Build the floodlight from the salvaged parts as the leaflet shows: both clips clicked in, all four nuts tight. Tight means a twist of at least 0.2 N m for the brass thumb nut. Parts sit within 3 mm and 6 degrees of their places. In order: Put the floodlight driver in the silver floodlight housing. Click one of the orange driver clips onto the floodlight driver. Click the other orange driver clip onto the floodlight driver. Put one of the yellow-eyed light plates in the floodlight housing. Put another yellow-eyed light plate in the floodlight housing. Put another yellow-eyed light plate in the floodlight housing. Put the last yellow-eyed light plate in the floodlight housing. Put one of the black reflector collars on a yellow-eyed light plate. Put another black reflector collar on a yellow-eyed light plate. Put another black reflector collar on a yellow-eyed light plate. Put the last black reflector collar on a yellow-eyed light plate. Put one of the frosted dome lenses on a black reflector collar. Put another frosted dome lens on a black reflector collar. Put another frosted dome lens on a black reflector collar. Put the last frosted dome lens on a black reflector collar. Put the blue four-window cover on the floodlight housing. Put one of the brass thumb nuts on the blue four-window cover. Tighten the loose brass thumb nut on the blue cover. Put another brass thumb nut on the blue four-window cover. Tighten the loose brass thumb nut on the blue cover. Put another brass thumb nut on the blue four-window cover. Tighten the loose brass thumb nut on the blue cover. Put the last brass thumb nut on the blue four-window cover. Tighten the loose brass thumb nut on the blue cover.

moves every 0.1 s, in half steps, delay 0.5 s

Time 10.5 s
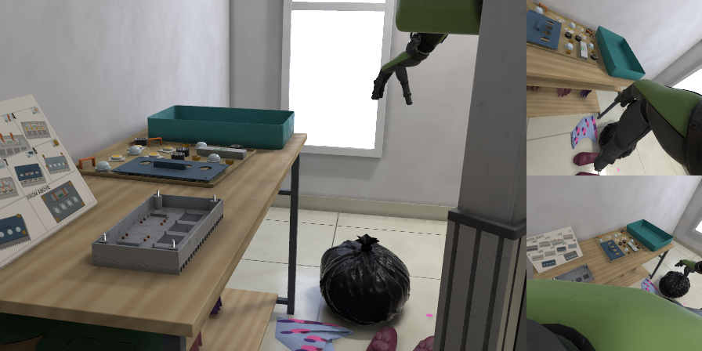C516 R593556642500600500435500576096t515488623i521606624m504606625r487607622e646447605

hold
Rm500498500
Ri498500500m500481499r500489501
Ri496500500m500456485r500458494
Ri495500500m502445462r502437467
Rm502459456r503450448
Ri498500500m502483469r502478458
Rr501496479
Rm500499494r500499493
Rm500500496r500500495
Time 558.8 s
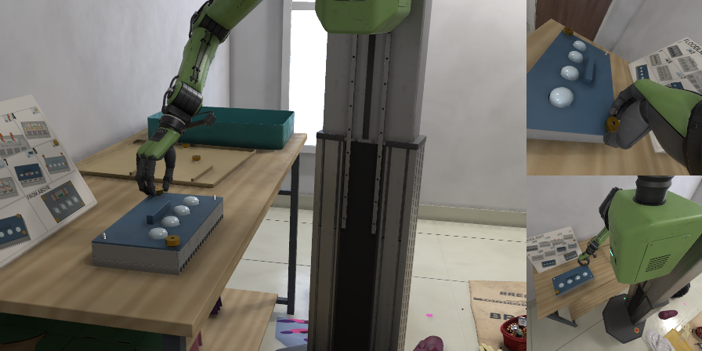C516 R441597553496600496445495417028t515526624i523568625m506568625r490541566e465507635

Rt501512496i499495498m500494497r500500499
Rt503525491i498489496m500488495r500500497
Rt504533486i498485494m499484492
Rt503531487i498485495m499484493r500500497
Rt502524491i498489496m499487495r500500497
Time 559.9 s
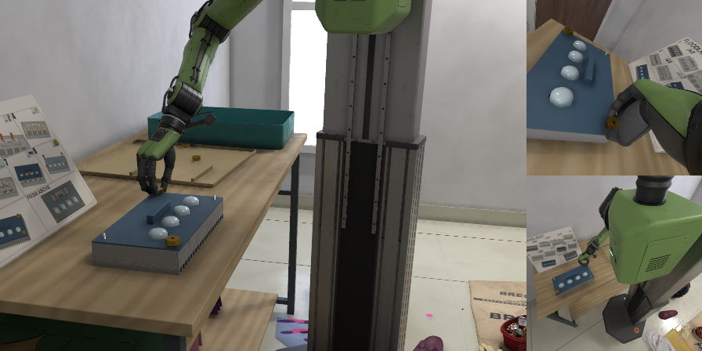C516 R441597553496600496445495417018t515531624i523563625m505564625r490541561e465507635

R499500497503536495500r500501498
R498500499503538495500t505526491i498489497m500487495
R497500501503542495500t507529488i498488496m499485493r500501499
R497500501504544493500t510532486i498487495m499483492
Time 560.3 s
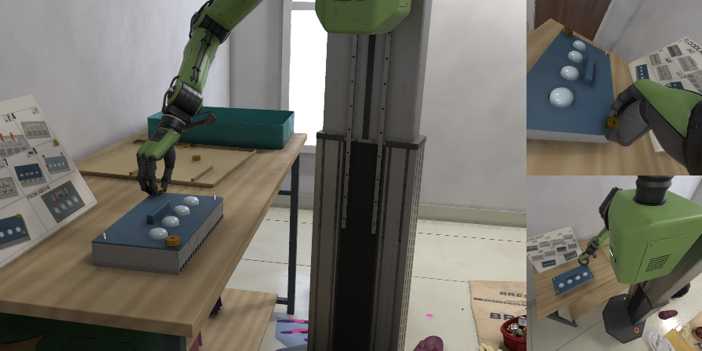C516 R441597553497600497441496420018t514530624i524563625m506564625r490541558e466509635

R497500501503544495500
R496500503503538495500t513532486i497489496
R498500503502522497500
Rt514533486
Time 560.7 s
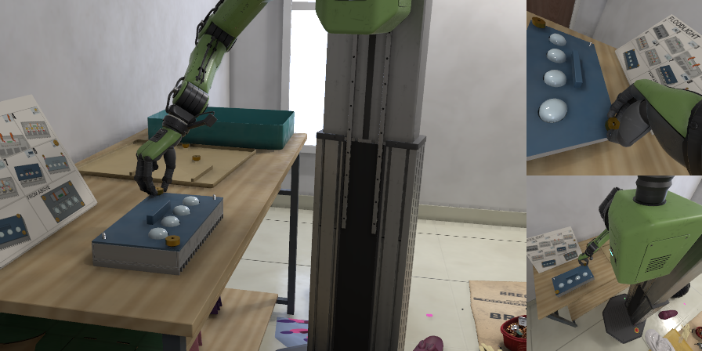C516 R441597552500600500421500439018t510530624i524561625m507564625r490543556e470515633

R500500500500502500500t514532486i497486495m499485493
hold
hold
hold
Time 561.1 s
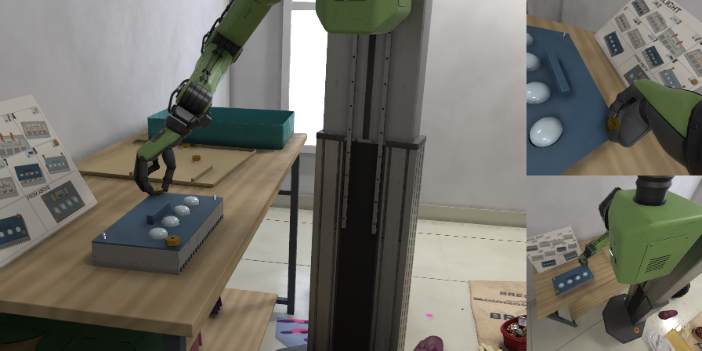C516 R440597553504600501408504461017t510530624i524562625m506563625r490543556e474520631

hold
hold
hold
hold
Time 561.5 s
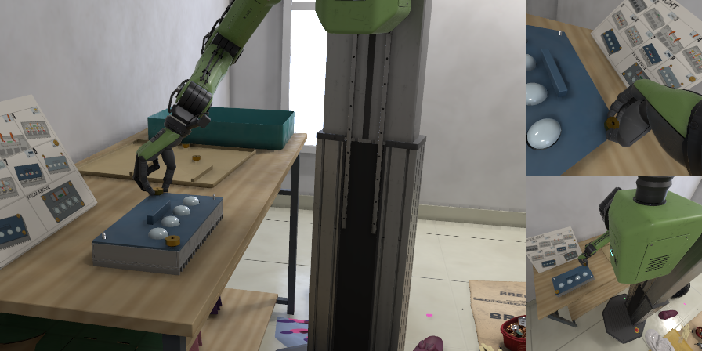C516 R440597553504600501408504461017t514530624i524562625m506563624r490543556e474521631

hold
R500500500502500501500
R500500500501486503500
R500500500498472503500
R500500500498468503500
R501500498498474503500m500487494
R501500498499484502500
hold
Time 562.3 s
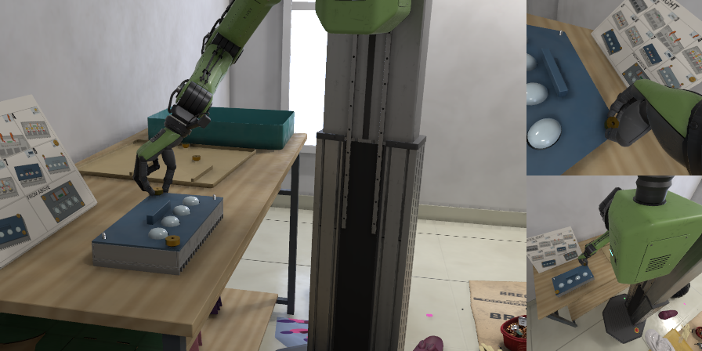C516 R440597553504600501409504460017t515530624i524562625m505563624r490543556e474520631

Rt503532486i498483494m500488495
R502498497
hold
Rt501524491i498487496m500491496
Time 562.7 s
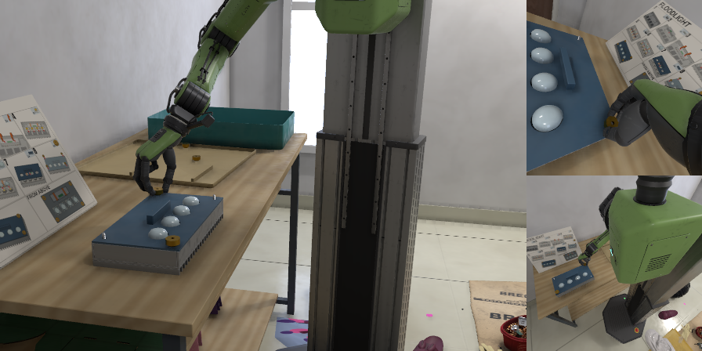C516 R440597553501600500419501441017t519530624i523564625m505562624r490543556e471515633

Rt500509498i499496499m500497499
Rt500499500i500501500m500501500
Rt501498500i500502500m500502500
Rt501497500i500503500m500503500
Rt501497500i500504500m500504500
Rt498495500i500504500m501506500r500498504
Rt497496500r500499505
Rt497498500r500499505
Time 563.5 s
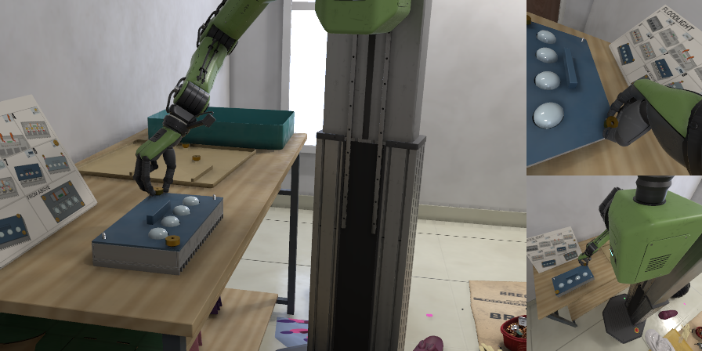C516 R440597553500600500420500440021t518528624i524565625m505563625r490543556e470515633

Rr500499506
Rt499500500
hold
Rr500500502
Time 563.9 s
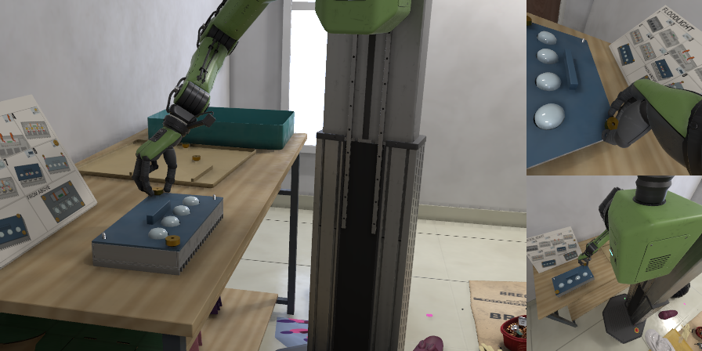C516 R441597552500600500420500440030t518524624i524569625m505569625r490541558e471515633

Rr500500501
hold
hold
R500492500
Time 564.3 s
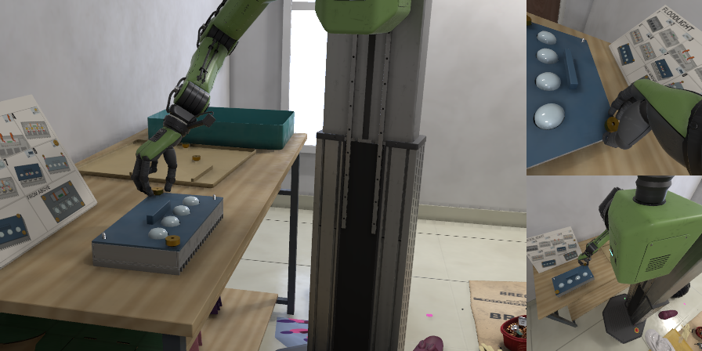C516 R440597552500600500420500441032t516523624i524570625m506570625r490540565e471515633

R500484500
R500478500
R500478500
R499486502
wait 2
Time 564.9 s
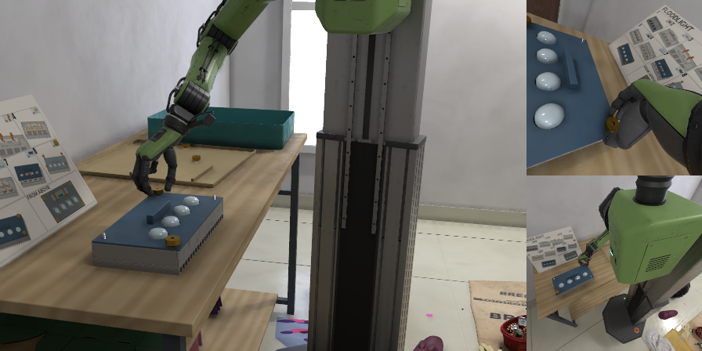C516 R440596553500600500420500441032t516523624i524570625m506570625r490540566e469513633

hold
Rt499499500i499502500m500499500
Rt499492502i498511502m500492496
Rt499480502i496523502m499476477
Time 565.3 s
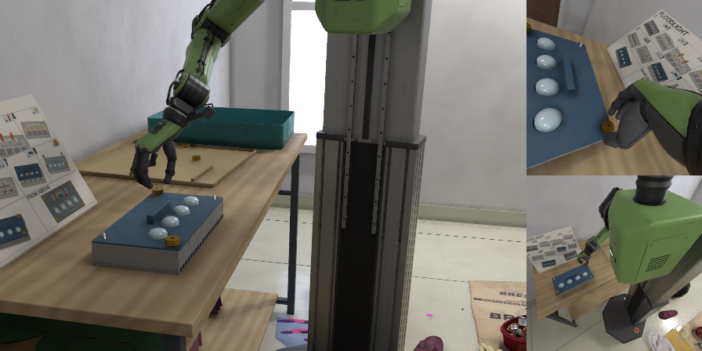C516 R440592553501600500420501441032t516523624i524570625m506570625r490540566e465509634

Rt500473500i495526500m500476462
Rt500474497i494523496m500486462
Ri498513496m500498476
Rt500492498i497506498m501499488
Rm501499494
hold
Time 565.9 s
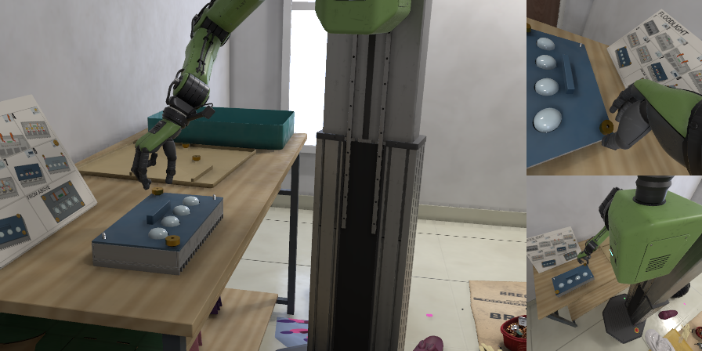C516 R440592553501600500420500441046t515509626i521588628m506552610r490540566e465509634

R495502504502502501500t500508501i499490501
R486504517503508499500t500511501i499488501
R476506530502516497500t500515501i500488501
R466508541502522497500t500512500i500489500
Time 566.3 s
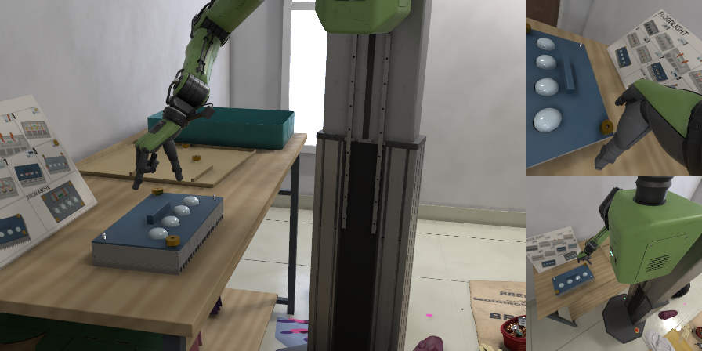C516 R440592553501600500420500441070t515488623i516603625m506544577r490540566e465509634

R458510550502526497500t500512500i500489500
R455510557503530499500t500513500i500490500
R452510562503532499500t500512500i500489500
R450508566502534501500t500511500i500490500
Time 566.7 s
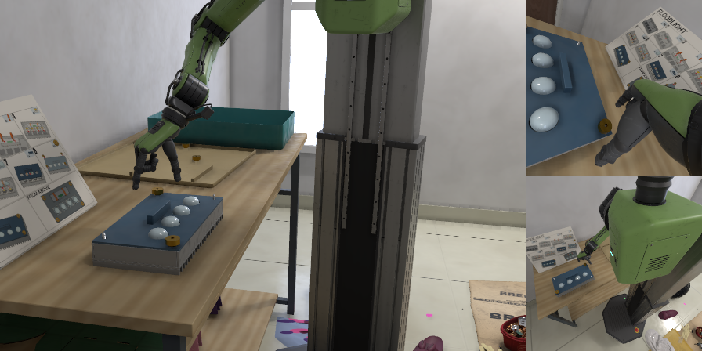C516 R438593555501600501417501444056t515497624i515593626m507544575r490540566e463507634

R452506565502532501500i500494500
R457504561499530502500t500502500i500496500
R462504557499528502500t500499500
R469502552501524503500t501504499i501493498m500500499r500500499
